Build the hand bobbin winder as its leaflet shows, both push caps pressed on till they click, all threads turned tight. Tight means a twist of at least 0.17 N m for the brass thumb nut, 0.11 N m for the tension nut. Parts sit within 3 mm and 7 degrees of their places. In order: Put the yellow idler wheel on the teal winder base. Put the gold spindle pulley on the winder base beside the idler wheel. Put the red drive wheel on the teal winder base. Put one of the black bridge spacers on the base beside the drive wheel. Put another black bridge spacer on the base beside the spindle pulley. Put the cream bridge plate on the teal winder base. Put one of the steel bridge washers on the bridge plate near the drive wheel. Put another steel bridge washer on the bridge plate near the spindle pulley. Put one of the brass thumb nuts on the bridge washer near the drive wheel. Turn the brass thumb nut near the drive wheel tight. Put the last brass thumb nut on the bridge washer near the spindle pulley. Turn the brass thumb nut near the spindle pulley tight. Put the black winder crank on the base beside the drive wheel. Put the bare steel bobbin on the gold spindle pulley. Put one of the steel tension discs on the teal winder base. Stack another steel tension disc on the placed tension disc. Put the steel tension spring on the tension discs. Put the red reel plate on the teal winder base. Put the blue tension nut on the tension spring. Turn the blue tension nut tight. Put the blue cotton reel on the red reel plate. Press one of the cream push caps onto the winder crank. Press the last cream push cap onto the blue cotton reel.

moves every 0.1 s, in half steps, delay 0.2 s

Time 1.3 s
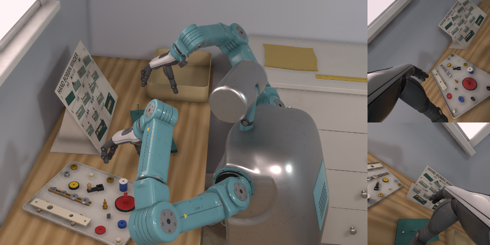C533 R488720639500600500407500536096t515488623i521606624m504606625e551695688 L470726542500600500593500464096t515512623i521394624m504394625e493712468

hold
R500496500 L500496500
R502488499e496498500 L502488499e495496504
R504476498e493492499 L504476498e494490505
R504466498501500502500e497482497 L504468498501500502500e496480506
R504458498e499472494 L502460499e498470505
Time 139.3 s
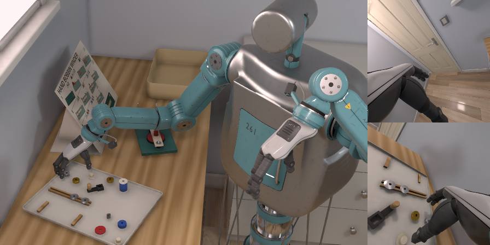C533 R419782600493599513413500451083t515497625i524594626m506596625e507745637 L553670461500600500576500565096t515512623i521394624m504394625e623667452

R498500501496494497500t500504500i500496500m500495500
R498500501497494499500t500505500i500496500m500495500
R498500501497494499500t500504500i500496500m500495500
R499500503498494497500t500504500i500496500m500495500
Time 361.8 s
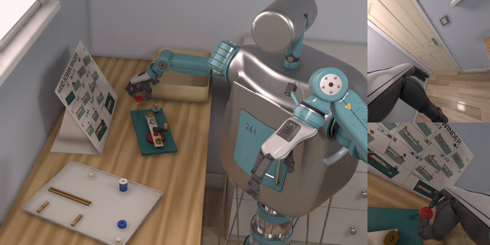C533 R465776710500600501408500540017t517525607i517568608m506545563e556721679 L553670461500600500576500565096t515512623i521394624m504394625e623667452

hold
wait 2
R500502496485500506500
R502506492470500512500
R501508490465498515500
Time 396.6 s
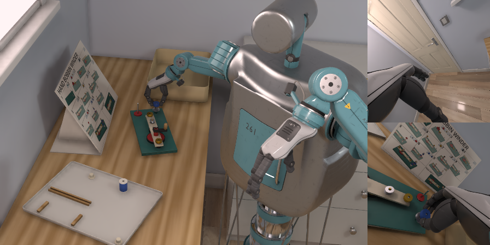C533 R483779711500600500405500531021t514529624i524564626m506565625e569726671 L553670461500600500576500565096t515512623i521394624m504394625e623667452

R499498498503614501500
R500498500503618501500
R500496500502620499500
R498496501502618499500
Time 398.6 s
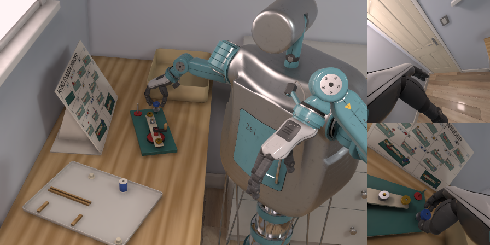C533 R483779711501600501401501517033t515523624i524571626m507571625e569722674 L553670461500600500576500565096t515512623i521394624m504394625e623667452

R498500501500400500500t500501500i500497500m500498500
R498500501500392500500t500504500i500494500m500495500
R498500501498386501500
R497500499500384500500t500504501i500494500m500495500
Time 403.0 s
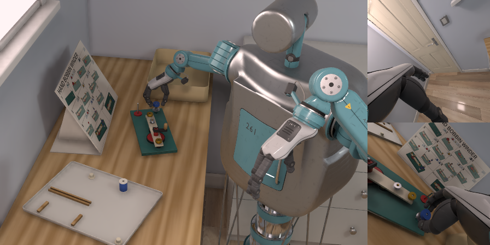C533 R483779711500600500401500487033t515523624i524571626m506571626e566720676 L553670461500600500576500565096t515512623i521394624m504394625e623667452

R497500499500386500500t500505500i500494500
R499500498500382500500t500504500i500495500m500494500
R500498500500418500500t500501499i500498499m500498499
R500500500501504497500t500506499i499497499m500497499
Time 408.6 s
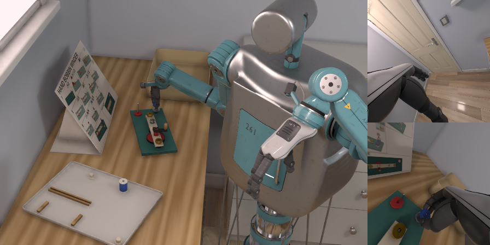C533 R483780711500600499493501600021t516529624i524564625m506565626e553744656 L553670461500600500576500565096t515512623i521394624m504394625e622667452

R500494500501600497500
R500492500503558496500
hold
hold
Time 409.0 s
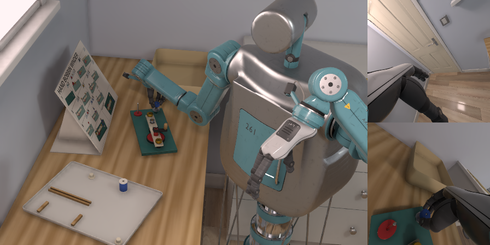C533 R483780711500600499563501578021t516529624i524564625m506564626e527747650 L553670461500600500576500565096t515512623i521394624m504394625e623667452

hold
R500494500501458502500t500511497i499494499m500494497
R502496499501414502500t500504499i500498500m500497499e593510507
R502496499500394500500t500499500i500501500m500501500
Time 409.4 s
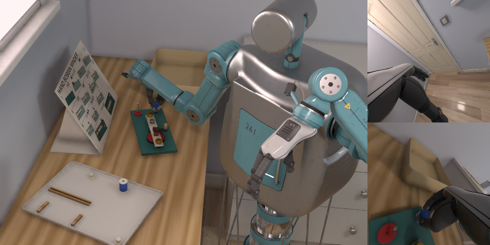C533 R482780711500600500557500582021t516528624i524564625m506564626e528747650 L553670461500600500576500565096t515512623i521394624m504394625e623667452

R502496499500392500500t500499500i500501500
R502498499500392500500t500499500i500502500m500502500e611474527
R502500499498394501500t500498500i500502500m500503500
R502502499498394501500t500496500i500505500m500505500
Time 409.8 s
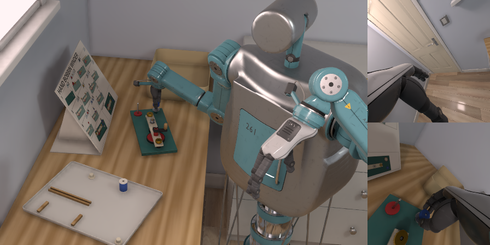C533 R483779711501600501493499600024t516527624i524566626m506566626e545747652 L553670461500600500576500565096t515512623i521394624m504394625e623667452

R502502499498394501500t499496500m500505500
R502502499498396501500
R503502501497402504500t499504500i500496500m500496500
R501500502497410504500t499506500i500494500m500494500
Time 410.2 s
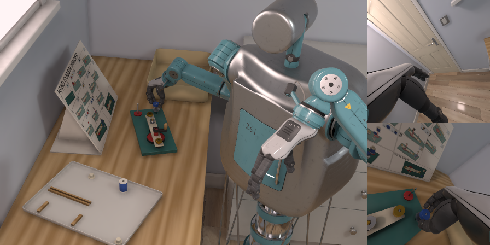C533 R483779710501600501420501559033t516523624i524570626m506571626e567733665 L553670461500600500576500565096t515512623i521394624m504394625e623667452

R502500503498418501500e491448549
R501502502498420501500t500505500i500495500m500499499
R500502500498430501500t500502500i499498500m500498499
R500500500500484500500t501506498i499496498m500495498
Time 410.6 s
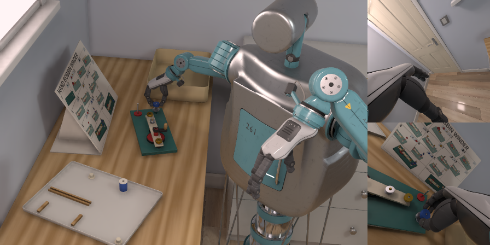C533 R483779711500600500400500501023t515528625i524566626m506567626e567721676 L553670461500600500576500565096t515512623i521394624m504394625e623667452

R500500500500544500500t501511497i499494498m500493498
R500500500500574500500e534520470
R500500500500580500500t501511497
R500500500500588500500t501511497i499494498m500493498e507554450
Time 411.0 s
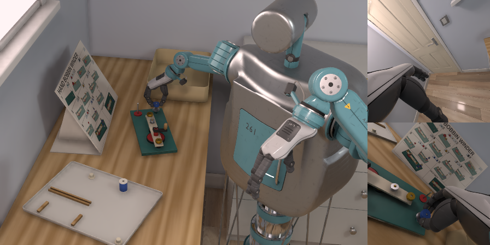C533 R483780711500600500400500509021t515529624i524565625m506566625e567720676 L553670461500600500576500565096t515512623i521394624m504394625e623667452

R500498500501594502500
R500498500501600502500
R500498500500606500500
R501498502500608500500
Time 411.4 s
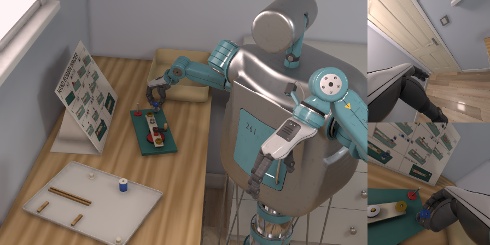C533 R483780711500600500426500567021t515530624i525565625m506566626e568730666 L553670461500600500576500565096t515512623i521394624m504394625e623667452

R501496502502608499500
R501496502501608497500
R500496500499608498500t500509498i499495499m500496498
R501496502499608498500t500503499i500498499m500499499e386506488
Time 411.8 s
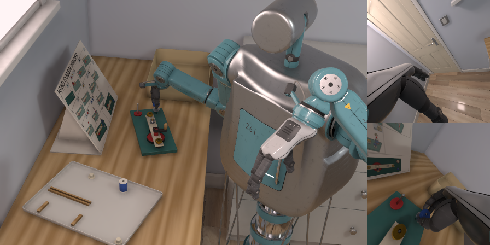C533 R483779711500600500504500600021t516529624i525565625m506565625e547746654 L553670461500600500576500565096t515512623i521394624m504394625e623667452

R500496500501592497500t500499500i500501500m500501500
R502496499502514499500t500499500i500502500m500501500
R502498499502430499500t500499500i500503500m500502500
R503500501502386499500t500498500i500503500m500502500e624494517
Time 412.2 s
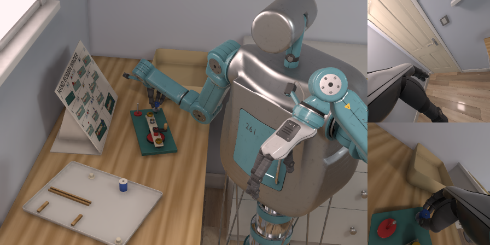C533 R482779711500600500558500582024t516528624i525565625m506566625e530747652 L553670461500600500576500565096t515512623i521394624m504394625e623667452

R502502499500376500500t500496500i500504500m500505500
R501502497498374501500t499496500
R501500497498374501500i499502500
R502500499499376503500i499501500
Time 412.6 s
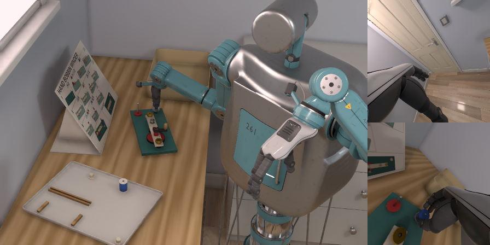C533 R483779711501600500472500596032t516524624i525570625m506571625e555743657 L553670461500600500576500565096t515512623i521394624m504394625e623667452

R502500499499380503500
R500500500499388503500
R501500502499398503500
R502498503499406503500e481452547
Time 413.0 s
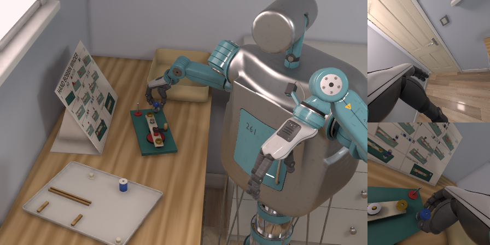C533 R483780710502600501409501542034t515522625i524571625m506572625e569726670 L553670461500600500576500565096t515512623i521394624m504394625e623667452

R499496503497414504500e461492524
R496496500497444504500
R497498499499478503500
hold
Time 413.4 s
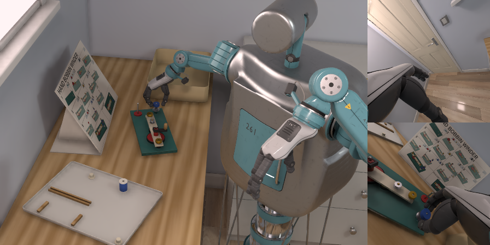C533 R483780711500600500401500486034t515522625i524571625m506572625e564720677 L553670461500600500576500565096t515512623i521394624m504394625e623667452

hold
hold
R501502502
Rt500504500i500498500m500497500
Rt500506500i500496500m500495500
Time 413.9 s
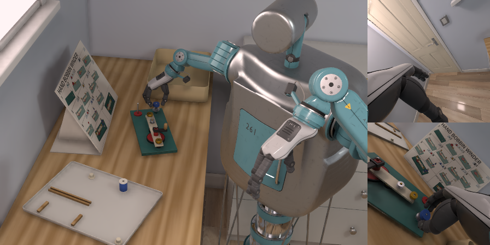C533 R483779711499600500401499484034t515522625i524571625m506572625e564720677 L553670461500600500576500565096t515512623i521394624m504394625e623667452

Ri500496500m500495500
Rt500505500i500496500m500495500
Rt500505500i500496500m500495500
Rt499500500i500495500m500500499
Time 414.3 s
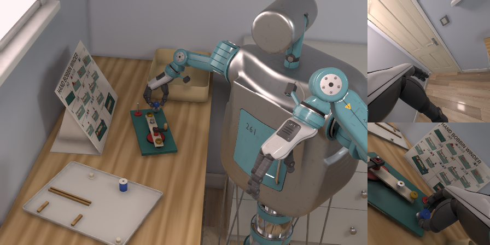C533 R483780711499600500401499484025t515527625i524567625m506567626e564720677 L553670461500600500576500565096t515512623i521394624m504394625e623667452

Rt500505498i500498499m500497498
Rt501517495i499493498m500491497
Rt503526490i498489496m499487495
Rt502520493i498491497m499489496
R500500500500502500500t502520493i498491497
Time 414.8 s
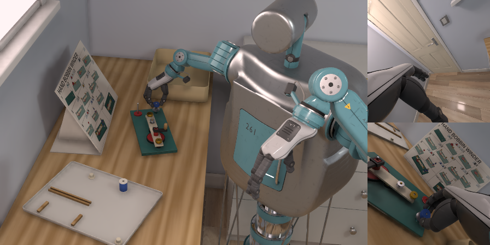C533 R483780711499600500401499484021t515530624i524565625m507566625e564720677 L553670461500600500576500565096t515512623i521394624m504394625e623667452

R498500501500518500500m500489496
R500498500500536500500i499490497
R500498500500544500500
R500498500500544500500
